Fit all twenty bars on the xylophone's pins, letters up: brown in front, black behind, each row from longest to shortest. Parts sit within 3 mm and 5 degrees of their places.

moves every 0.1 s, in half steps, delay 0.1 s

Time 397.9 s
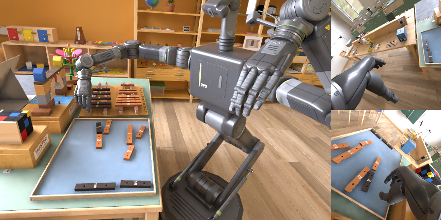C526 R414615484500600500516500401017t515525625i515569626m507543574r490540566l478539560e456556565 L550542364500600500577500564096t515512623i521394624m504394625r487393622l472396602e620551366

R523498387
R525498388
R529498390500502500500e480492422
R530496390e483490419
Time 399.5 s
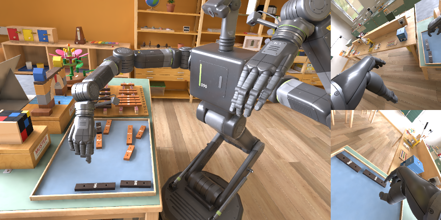C526 R444618396500600501511501401017t515525625i515569626m507543574r490540566l478539560e458557494 L550542364500600500577500564096t515512623i521394624m504394625r487393622l472396602e620551366

R529560443
R518560467497502501500
R508546488e518526476
R504528497
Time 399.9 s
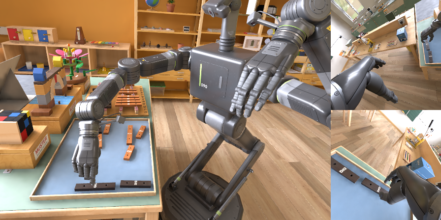C526 R449630387500600500510500401017t515525625i515569626m507543574r490540566l478539560e465565484 L550542364500600500577500564096t515512623i521394624m504394625r487393622l472396602e620551366

R499510502
hold
R501498503
R501498503
hold
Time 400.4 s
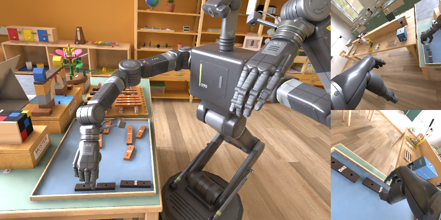C526 R449632387500600500510500401017t515525625i515569626m507543574r490540566l478539560e465566484 L550542364500600500577500564096t515512623i521394624m504394625r487393622l472396602e620551366

hold
hold
R499496506
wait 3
R501512503
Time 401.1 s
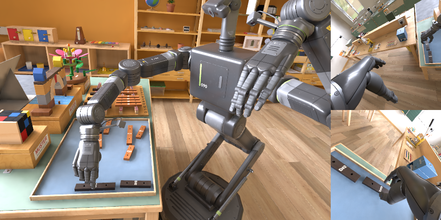C526 R448631388500600500510500401017t515525625i515569626m507543574r490540566l478539560e465566484 L550542364500600500577500564096t515512623i521394624m504394625r487393622l472396602e620551366

R501526503
R503532504
R501522503
hold
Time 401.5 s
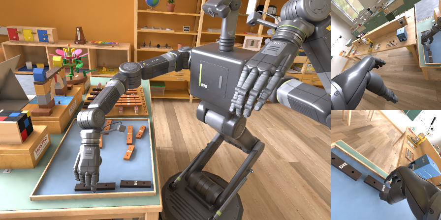C526 R449637388500600500510500401017t515525625i515569626m507543574r490540566l478539560e466569483 L550542364500600500577500564096t515512623i521394624m504394625r487393622l472396602e620551366

R498502504
hold
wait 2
Rt500505500i500495500
R501500503502500501500
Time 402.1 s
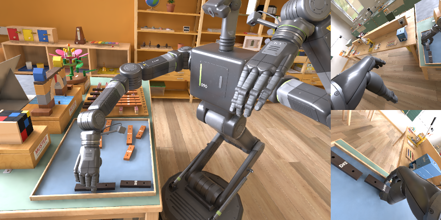C526 R448637388500600500510500401016t515525625i515568626m507543574r490540566l478539560e466570483 L550542364500600500577500564096t515512623i521394624m504394625r487393622l472396602e620551366

Rt500505500i500494500
Rt499505500i500493500
Rt499500500i500497500
Rt500504499i501493498m500500499r500500499l501500499
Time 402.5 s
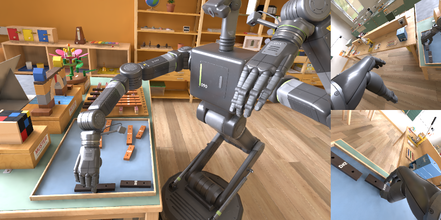C526 R449637387500600500510500401010t515529625i515565627m507544574r490540566l478539560e467569483 L550542364500600500577500564096t515512623i521394624m504394625r487393622l472396602e620551366

R499496506t501505498m500500497r500500497l501500497
R500484504t501508498i501492498
R498460508m500500497r500500497
R498432514m500500497r500500497l500500498
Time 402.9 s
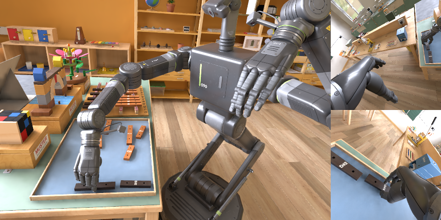C526 R448634388500600500510500401010t515529624i515564626m507544572r490540563l479539557e465567484 L550543364500600500577500564096t515512623i521394624m504394625r487393622l472396602e620551366

R493416532m500500497r500501498
R487412556500498500500m500500497r500501498l500501498e457436562
R479424581e452440586
R476448601e454454600
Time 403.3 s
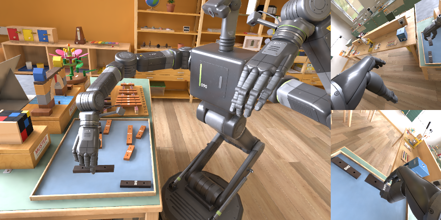C526 R446618398499600500511500401010t515529625i515564626m507544568r490541560l479540555e457556496 L550542364500600500577500564096t515512623i521394624m504394625r487393622l472396602e620551366

R475472612e461474610
R472488618501498498500e469486611
R472496618e477492609
R472498619e483498609
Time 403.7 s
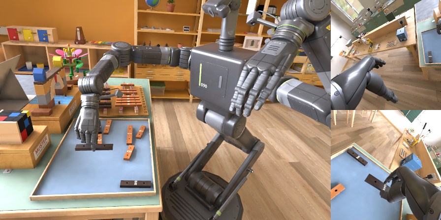C526 R441615420499600500512500401010t515529625i515564626m507544568r490541560l479540554e450551518 L550542364500600500577500564096t515512623i521394624m504394625r487393622l472396602e620551366

R474498619500498500500e491500611
R472498619e498506610
R472498618e505506605
R472498618501498498500e512504599
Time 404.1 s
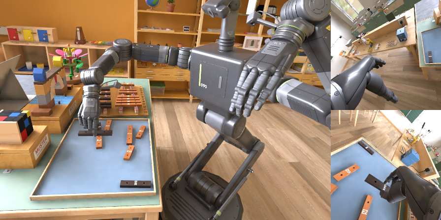C526 R435615443499600500512500401010t515529625i515564626m507544568r490541560l479540554e449552540 L550542364500600500577500564096t515512623i521394624m504394625r487393622l472396602e620551366

R474498619
R473498616
R475500617
R473498616500498500500
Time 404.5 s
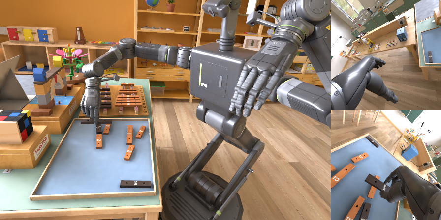C526 R430615467500600500513500401010t515529625i515564626m507544568r490541560l479540554e454554560 L550542364500600500577500564096t515512623i521394624m504394625r487393622l472396602e620551366

R473498616
R472498618
R473498616
R475498617501498498500
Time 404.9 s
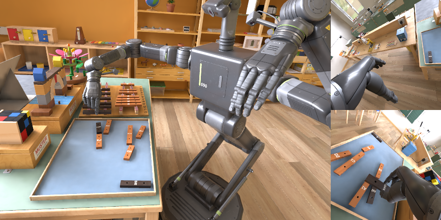C526 R424615490499600500514500401010t515529625i515564626m507544568r490541560l479540554e462556576 L550542364500600500577500564096t515512623i521394624m504394625r487393622l472396602e620551366

R474498614
R473498616
R473498616502498501500
R475498617
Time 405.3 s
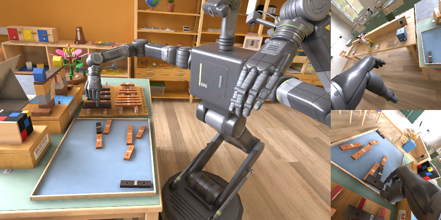C526 R419615513500600500515500401010t515529625i515564626m507544568r490541560l479540554e469556586 L550542364500600500577500564096t515512623i521394624m504394625r487393622l472396602e620551366

R473498616
R473496616
R473496616
R474498614500498500500
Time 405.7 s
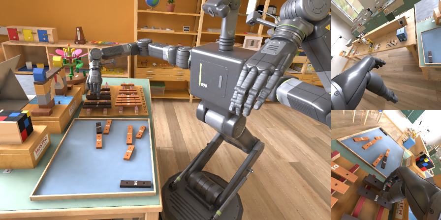C526 R413615536500600500516500401010t515529625i515564626m507544568r490541560l479540554e475556591 L550542364500600500577500564096t515512623i521394624m504394625r487393622l472396602e620551366

R474502614
R475506612
R478516601
R482526578
